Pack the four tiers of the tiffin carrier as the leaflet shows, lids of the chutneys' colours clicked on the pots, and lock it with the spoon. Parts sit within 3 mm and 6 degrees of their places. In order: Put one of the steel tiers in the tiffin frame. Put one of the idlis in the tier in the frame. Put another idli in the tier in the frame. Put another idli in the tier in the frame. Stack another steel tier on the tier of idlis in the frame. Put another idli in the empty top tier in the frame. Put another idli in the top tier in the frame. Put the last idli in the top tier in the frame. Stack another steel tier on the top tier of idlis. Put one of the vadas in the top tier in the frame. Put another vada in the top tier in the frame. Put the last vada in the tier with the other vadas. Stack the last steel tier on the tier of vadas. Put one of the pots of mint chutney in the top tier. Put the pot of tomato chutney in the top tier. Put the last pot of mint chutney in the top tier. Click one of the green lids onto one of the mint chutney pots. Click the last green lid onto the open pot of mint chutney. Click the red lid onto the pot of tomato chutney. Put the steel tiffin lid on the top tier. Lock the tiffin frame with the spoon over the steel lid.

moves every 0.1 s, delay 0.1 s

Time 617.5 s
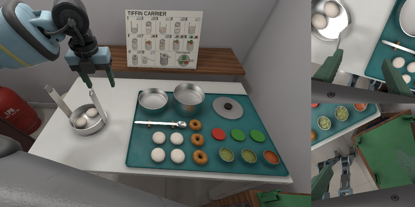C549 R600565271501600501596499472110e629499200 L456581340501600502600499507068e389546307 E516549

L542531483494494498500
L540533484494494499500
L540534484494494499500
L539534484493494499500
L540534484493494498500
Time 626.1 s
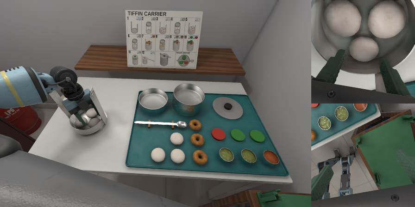C549 R600565271501600501596499472110e629499200 L428627339518597482572500570062e372556290 E516549

L500445500
L500445500
L501445500
L501445500
L504446501500500500468
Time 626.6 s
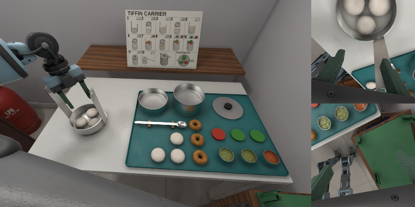C549 R600565271501600501596499472110e629499200 L428596339518597482571500570062e370548289 E516549

L515453504501499501500
L529463508501497502500e520490523
L542481511501495503500e527493529
L549499513502494504500
L549515513503494505500
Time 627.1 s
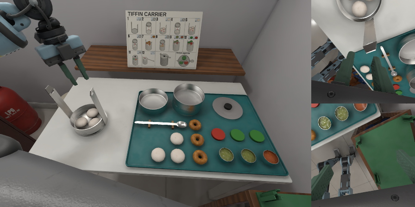C549 R600565271501600501596499472110e629499200 L440575342516598485568500573030e378543298 E516549

L548521512503493504500
L544530511503493504500
L542535511503493504500
L540537511504493504500
L539537511504493504500
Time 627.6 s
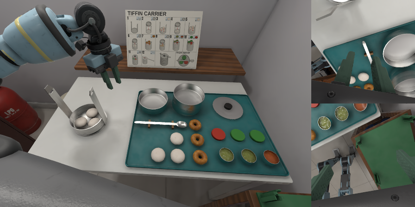C549 R600565271501600501596499472110e629499200 L465587348509599491559502581030e397547311 E516549

L539536510503494504500
L539536510503494503500
L534537509503494503500
L527537507503494503500
L516530505503495503500
